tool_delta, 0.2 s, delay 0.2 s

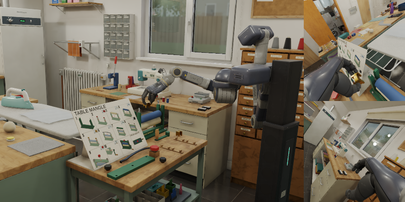R 614 365 2184, -20 81 55, -27 -58 76, 56, tips 15 11 125, 23 82 126, 7 82 125, -10 40 66, -22 39 60. L -13 397 1717, -27 95 16, 81 13 57, 26, tips 15 -27 124, 23 -68 125, 6 -67 125, -10 -41 57, -22 -41 51. Base. Camera 644, 1 22 98, 100 -3 0

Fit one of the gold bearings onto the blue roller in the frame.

R500500500500500500500t500500500i500500500r500500500l501500500 L546479519495482471485t501489497i500505499m500505498r500498499l500500499 B500500500
